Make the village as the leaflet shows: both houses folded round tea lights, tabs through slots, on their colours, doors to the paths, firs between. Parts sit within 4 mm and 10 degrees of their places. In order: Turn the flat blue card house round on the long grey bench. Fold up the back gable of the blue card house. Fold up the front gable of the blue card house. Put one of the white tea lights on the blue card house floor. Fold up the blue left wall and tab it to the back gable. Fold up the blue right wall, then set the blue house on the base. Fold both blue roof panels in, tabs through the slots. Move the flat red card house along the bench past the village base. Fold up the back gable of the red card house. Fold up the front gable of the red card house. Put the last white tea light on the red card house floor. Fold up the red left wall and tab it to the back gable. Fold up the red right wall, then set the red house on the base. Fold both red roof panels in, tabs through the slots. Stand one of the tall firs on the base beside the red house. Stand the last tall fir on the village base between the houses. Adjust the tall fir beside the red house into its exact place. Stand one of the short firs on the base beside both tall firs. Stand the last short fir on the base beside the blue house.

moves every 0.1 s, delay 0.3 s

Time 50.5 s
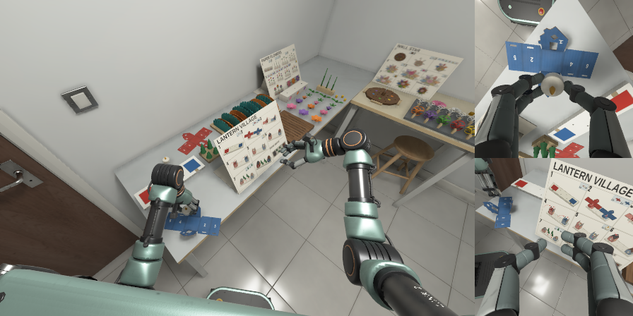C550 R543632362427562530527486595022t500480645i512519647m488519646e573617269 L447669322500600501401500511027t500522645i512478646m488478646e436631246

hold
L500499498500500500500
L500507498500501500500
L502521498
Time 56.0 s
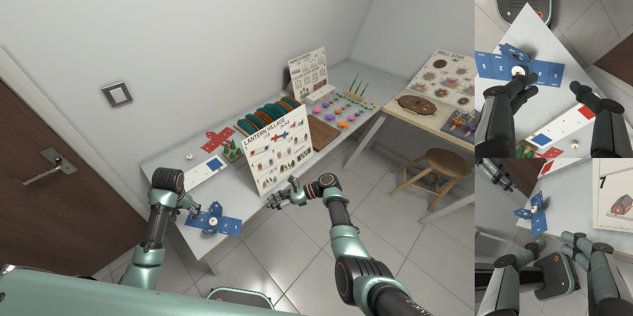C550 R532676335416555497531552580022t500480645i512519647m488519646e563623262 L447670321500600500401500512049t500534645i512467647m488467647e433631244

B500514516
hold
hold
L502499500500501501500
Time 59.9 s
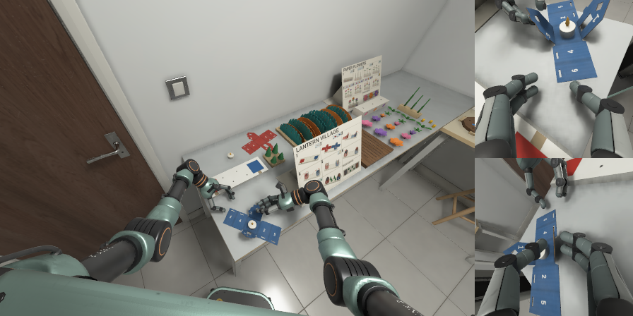C550 R521685333416554497532553579018t500482645i512517646m488517646e561623261 L486691342565572474450515415050t500534645i512467647m488467647e441619283

Rt500501501i500497501m500498501
Rt500503501m500496501
Rt500505500i500494500m500495500
Rt500505500i500494500m500494500
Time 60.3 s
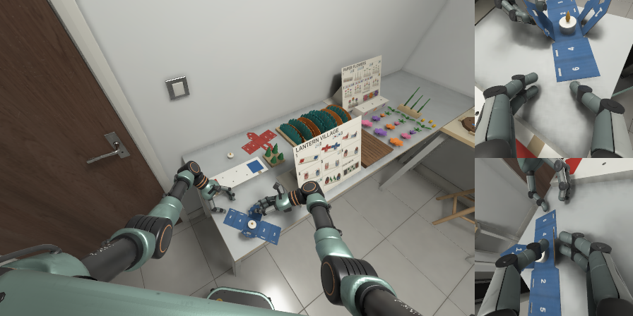C550 R520685333416554498532553579017t500483645i512517647m488516646e560623261 L486693342564572474449515415050t500534645i512467647m488467647e441619284

Rt500505500i500494500m500494500
Rt500505500i500494500m500494500
Rt500505500i500494500m500494500
Rt500501499i500498499m500499499
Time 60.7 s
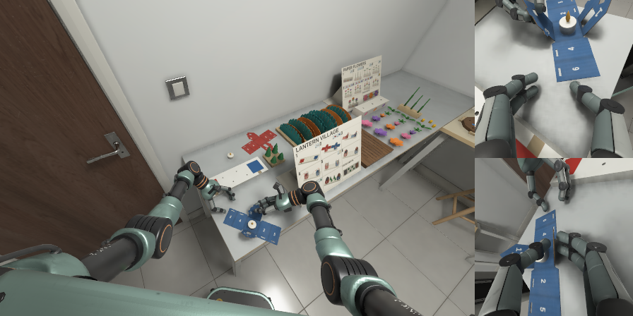C550 R520685333416554498532553579005t500488645i512510647m488511647e560623261 L486693342564572474449514415050t500534645i512467647m488467647e441619284

Rt500506497i500495497m500495497
Rt500511494i500491495m500492495
Rt500514493i500489495m500490495 Lt500501500
hold
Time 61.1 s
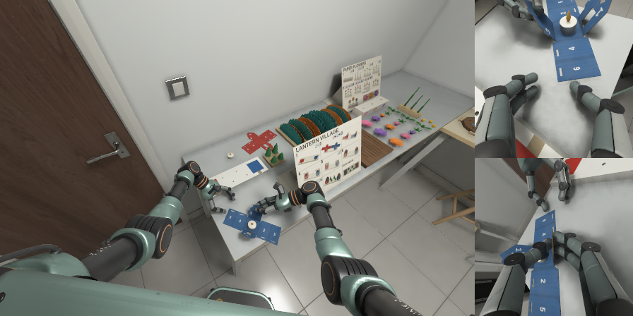C550 R520685333416554498532553579000t500491646i512506647m488507647e560623261 L486693342564572474449514415050t500534645i512467647m488467647e441619284

Ri500489495
Rm500491496
Ri500488495
R500499498501500500500t500513493i500488494m500490496
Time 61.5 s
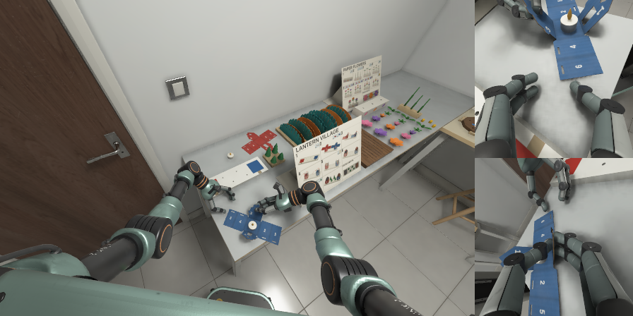C550 R520685333416554498532553579000t500493644i512506646m488505645e560623261 L486693342564572474450515415050t500534645i512467647m488467647e441619284

R500499496507500500500 Lt500500501
R499498493513500499500
R499496490519501499500
R498494488522502498500
R499494487523502498500
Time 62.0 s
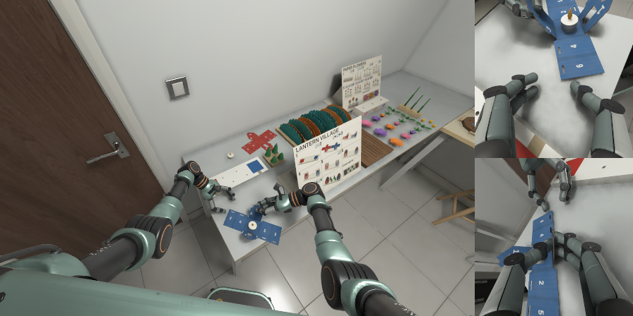C550 R520685332416555503532545584000t500493644i512505646m488504646e560626256 L486692342564572474449514415050t500534646i512467647m488467647e441619284

R499495487523502498500 L501500498
R498497487523503496500 L505500495500499500500
R497498488521503494500 L509500491500498500500t500501500
R497498492513502495500 L512500488501498500500
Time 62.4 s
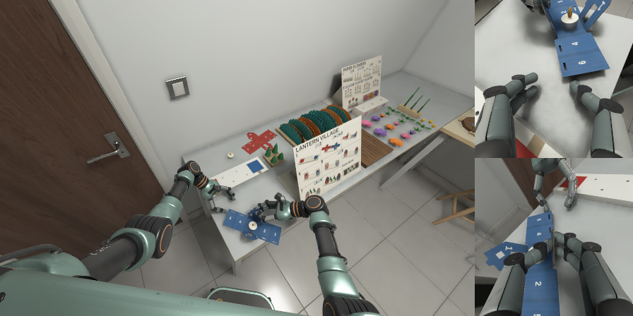C550 R520683328418553523535514592000t500494644i512505646m488504646e558631238 L486692342564572474449515415049t500534646i512467647m488467647e442619284

L512500488500498500500
R497499500500500497500 L508501493498497499500
R496501501499500493500 L503502498497497498500
R494501501499500491500 L500502500496497497500t500501499
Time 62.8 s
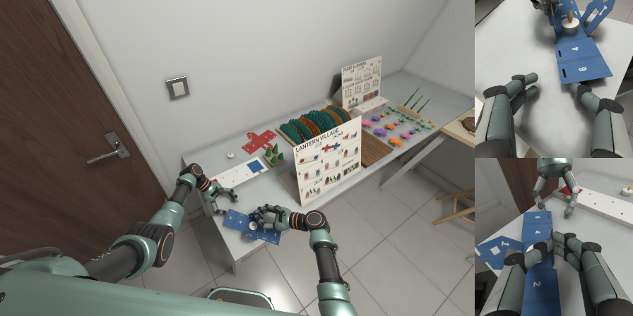C550 R519682325423553536538493592000t500494644i512505646m488504646e555631228 L490693339565572476451514414049t500534646i512467647m488467647e443622279

R495500499499500491500 L500500499496496497500
R497500499 L503491497494495496500
R499499499500500498500 L507481496492495495500
L514481494492495495500
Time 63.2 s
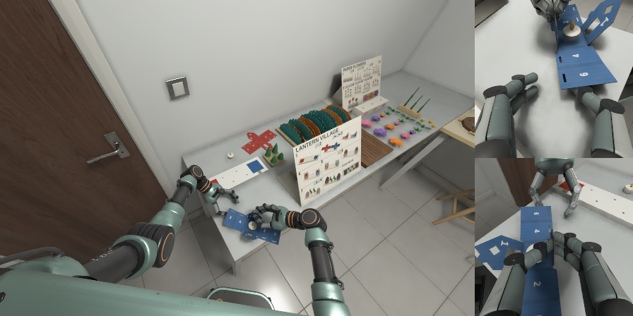C550 R517683325429561535537490592000t500494644i512505646m488504646e550631227 L491693338568569475456511411050t500535645i512467647m488467647e443621280

L519488492493495495500t500499501
L523498490494496496500
L523505491495498497500
R500500499 L515506493
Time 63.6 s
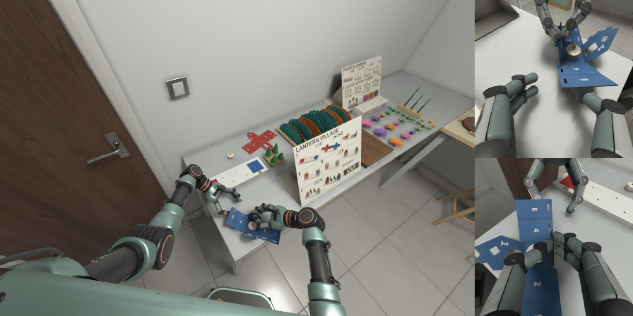C550 R517683325430563535537490592000t500494644i512505646m488504646e548631227 L496687336575561473463503407050t500535645i512467647m488467647e443622278

hold
hold
hold
L500499499
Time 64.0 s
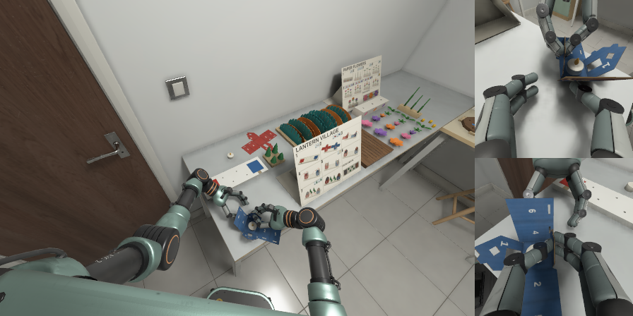C550 R517683325430563535537490592000t500494644i512505646m488504646e548631227 L502689334577557471465500406050t500534646i512467647m488467647e446622279

L500499499500499500500
L500499497500497500500t500500499
L499499494500495500500
R500499498 L499498494500496500500
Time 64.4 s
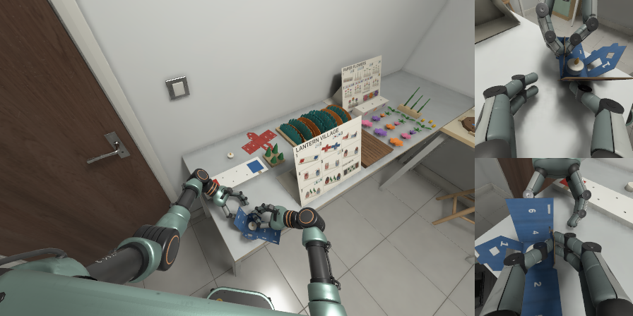C550 R517683325430563535537490592000t500494644i512505646m488504646e549631227 L502689334577557472465500406050t500534646i512467647m488467647e447622279

hold
L500499499
hold
Lt500501501
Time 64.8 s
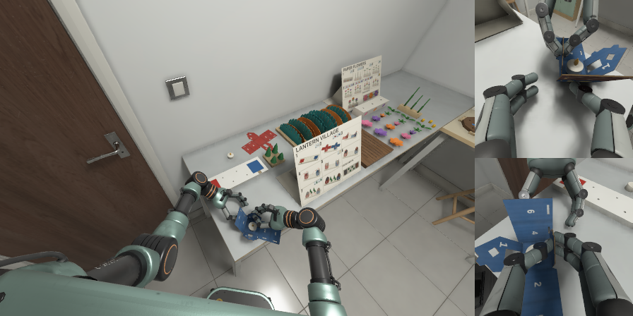C550 R517683325430563535537490592000t500494644i512505646m488504646e549631227 L502688333578558476470500405049t500534645i512467647m488467647e446624274

R499499499 L501498499
R499499498 L501498498
L501498498
hold
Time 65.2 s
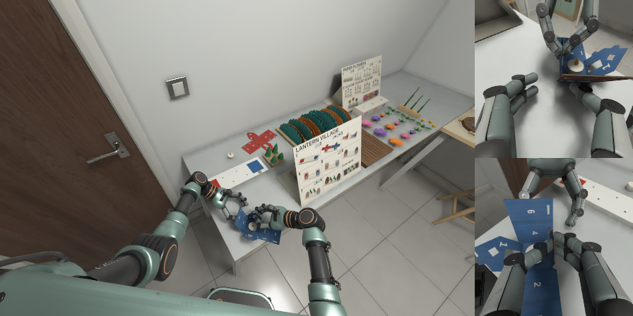C550 R517683325430563535537490592000t500494644i512505646m488504646e548631227 L502688333578558476470500405050t500534645i512467647m488467647e446624274

hold
hold
R500500498 L501499499t500499500
R499500497 L501498498
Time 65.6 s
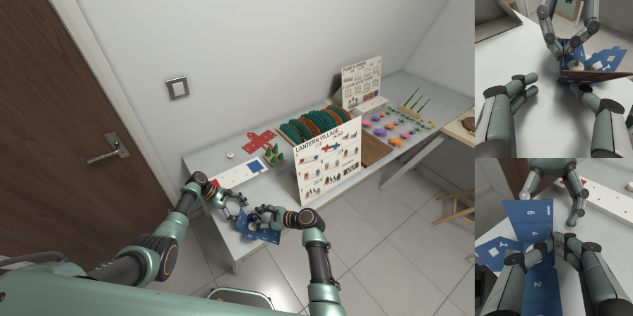C550 R517683325430563535537490592000t500494644i512505646m488504646e548631227 L502688332578558476470500405050t500535646i512467647m488467647e446624274

hold
hold
hold
Rt500512495i500487494 L502499498
L504498496t500500499
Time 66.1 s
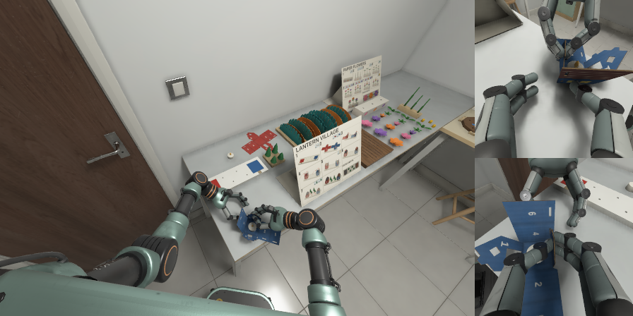C550 R516683324430563535537489592000t500494644i512505646m488505646e548631226 L503688332578558476470500405050t500534646i512467647m488467647e446625273

L506497495
L505497495
L504497497
L504498498
